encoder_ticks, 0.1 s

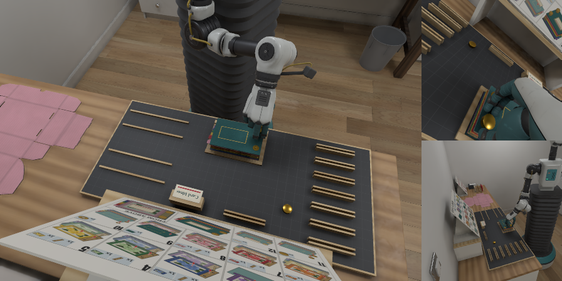R joints 3 9 105 -24 -91 62, 403 -368 75, 0 0 -100, 43 -90 0, 26, tips 15 23 125, 24 64 125, 5 64 125, -10 42 56, -22 42 51. Torso joints 428. Base. Camera 600 -789 725, -37 38 -85, 75 66 -3
2077,2153,3247,1772,1012,2749,26,15,23,125,24,64,125,5,64,125,-10,42,56,-22,42,51,428,0,0,2048

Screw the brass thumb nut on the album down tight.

1984,2277,3343,2010,1158,2508,36,15,20,125,24,71,125,6,71,125,-10,41,62,-21,40,55,428,0,0,2048
